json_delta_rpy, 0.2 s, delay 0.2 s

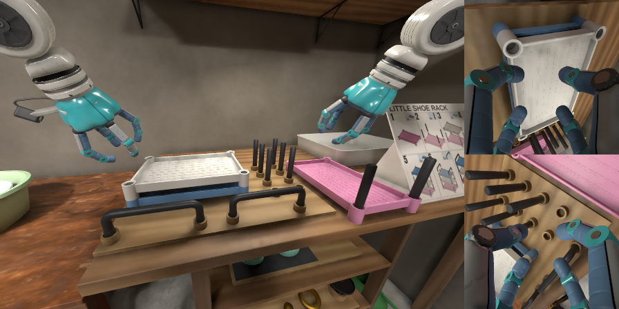R 427 -404 201, 52 10 -85, -77 49 -41, 42, tips 0 -27 123, 28 0 123, 0 28 123, -27 0 123. L 553 72 180, 43 -26 -87, 76 62 18, 50, tips 0 32 123, 32 0 123, 0 -32 123, -32 0 123. Base. Head -21 20. Camera 164 -33 279, 88 -34 -34, -36 -93 0

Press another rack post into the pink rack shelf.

{"right": {"position": {"x": 21.1, "y": 4.3, "z": -6.7}, "rotation": {"roll": 0.8, "pitch": -1.9, "yaw": -10.1}}}
